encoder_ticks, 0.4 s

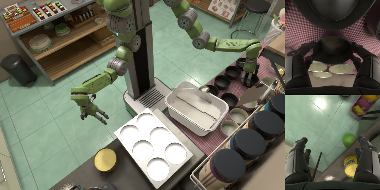R joints 70 -17 71 59 120 148 13, 217 -576 97, 0 0 -100, 81 59 0, 126, tips 18 -74 147, 18 74 147, -18 74 147, -18 -74 147. L joints 21 36 -6 76 149 107 45, 640 391 39, 30 5 -95, -16 99 0, 89, tips 19 55 147, 18 -50 147, -18 -53 147, -18 57 146. Torso joints 634. Base. Camera 836 -611 1032, -49 31 -82, 63 77 -8
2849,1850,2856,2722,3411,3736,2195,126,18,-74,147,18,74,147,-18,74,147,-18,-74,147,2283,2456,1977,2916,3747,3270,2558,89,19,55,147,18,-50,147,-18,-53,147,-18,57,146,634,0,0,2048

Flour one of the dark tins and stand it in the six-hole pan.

2849,1850,2856,2722,3411,3736,2195,126,18,-74,147,18,74,147,-18,74,147,-18,-74,147,2283,2454,1985,2926,3737,3291,2549,74,18,42,148,18,-26,145,-18,-27,146,-18,28,146,634,0,0,2048
